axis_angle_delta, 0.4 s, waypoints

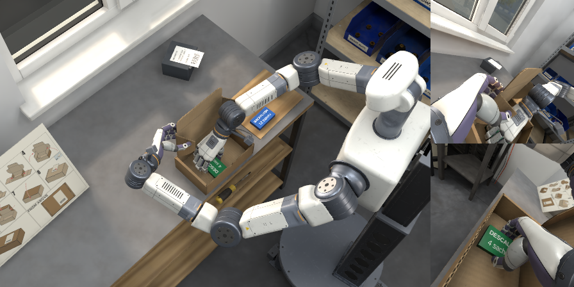R 509 187 817, 0 0 -100, 19 98 0, 53, tips 15 13 124, 21 81 125, 3 81 125, -13 81 121, -27 77 109. L 589 232 991, -52 -78 -34, -83 55 0, 45, tips 14 -18 124, 21 -77 125, 4 -78 125, -12 -75 122, -27 -77 109. Base. Camera 8 929 2538, 27 -41 -87, -82 -57 1

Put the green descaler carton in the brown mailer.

right position: -0.1 -0.1 -0.8; rotation: -0.58 0.63 0.52 0.3; gripper: 3.8; thumb: 0.0 1.9 -0.3; index: 0.0 -0.9 -0.1; middle: 0.0 -0.5 -0.1; ring: 0.0 -0.2 0.0; little: 0.0 0.0 0.0
left position: 0.3 -0.9 0.2; rotation: -0.05 -0.01 1.00 9.4; gripper: 3.4; thumb: 0.1 -0.8 0.0; index: 0.0 0.4 0.0; middle: 0.0 0.4 0.0; ring: 0.0 0.4 0.0; little: 0.0 0.4 0.0
